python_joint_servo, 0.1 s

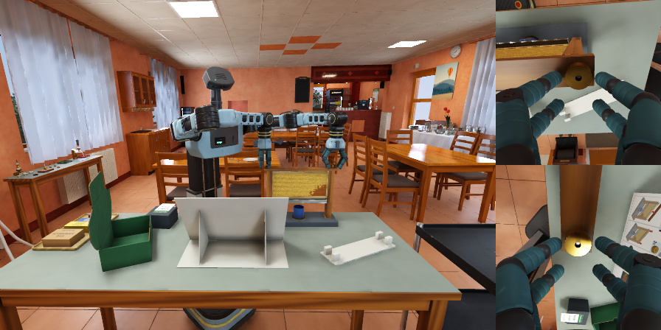R joints 104 13 -94 103 -77 86 -48, 374 35 306, 0 0 -100, 73 -68 1, 35, tips 18 -25 131, 19 26 131, -19 25 131, -19 -25 131. L joints 97 24 -96 44 -83 93 59, 628 248 305, -1 0 -100, 77 64 -1, 36, tips 19 26 131, 19 -26 131, -19 -25 131, -19 25 131. Torso joints 809. Base. Camera 1137 -830 590, -69 68 -24, 70 71 -2
right.servo_j([1.821, 0.222, -1.647, 1.792, -1.345, 1.500, -0.838])
right.gripper.move(0.035)
right.move_thumb(0.018, -0.025, 0.131)
right.move_index(0.019, 0.026, 0.131)
right.move_middle(-0.019, 0.025, 0.131)
right.move_ring(-0.019, -0.025, 0.131)
left.servo_j([1.702, 0.418, -1.673, 0.760, -1.452, 1.628, 1.030])
left.gripper.move(0.036)
left.move_thumb(0.019, 0.026, 0.131)
left.move_index(0.019, -0.026, 0.131)
left.move_middle(-0.019, -0.025, 0.131)
left.move_ring(-0.019, 0.025, 0.131)
torso.move(0.809)
base.move(0.000, 0.000, 0.000)

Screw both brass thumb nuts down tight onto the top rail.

right.servo_j([1.780, 0.240, -1.620, 1.770, -1.379, 1.531, -1.542])
right.move_middle(-0.019, 0.026, 0.131)
right.move_ring(-0.019, -0.026, 0.131)
left.servo_j([1.700, 0.399, -1.682, 0.683, -1.445, 1.622, 1.645])
left.move_ring(-0.019, 0.026, 0.131)
